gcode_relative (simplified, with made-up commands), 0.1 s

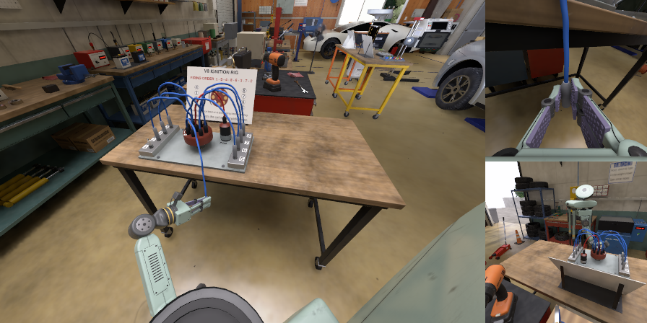R 678 -100 750, 27 -89 -37, -93 -34 15, 16. Base. Head -29 41. Camera 230 -40 1349, 66 -36 -66, -48 -88 0

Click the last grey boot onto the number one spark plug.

G91 G1 X-2.6 Y1.8 Z8.7 A0.0 B0.0 C0.0 S0.0
